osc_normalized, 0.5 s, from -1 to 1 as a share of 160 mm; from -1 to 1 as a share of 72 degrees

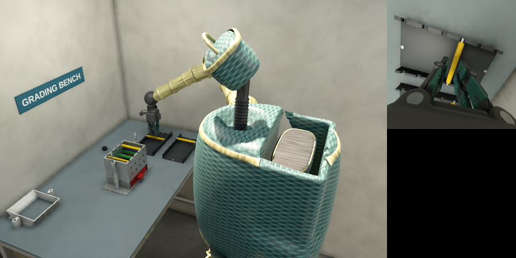R 779 -587 74, 0 0 -100, 5 -100 0, 23. Base. Camera -201 869 1084, 38 -78 -50, -90 -43 -1

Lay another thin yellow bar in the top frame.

[-0.003, -0.042, -0.078, 0.007, 0.001, 0.000, 0.59, 0.000, 0.000, 0.000]
